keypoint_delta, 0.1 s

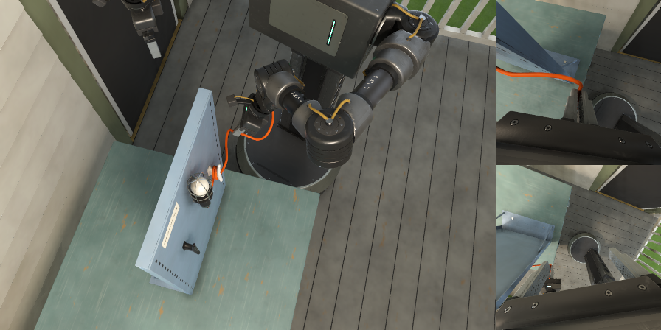R -240 878 691, 1 100 5, -27 -5 96, 110. L -27 1160 557, -46 88 -11, 14 20 97, 6. Camera 2233, 0 93 36, 100 0 0

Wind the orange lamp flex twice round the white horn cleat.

R500500500 L500503501505508539494492461
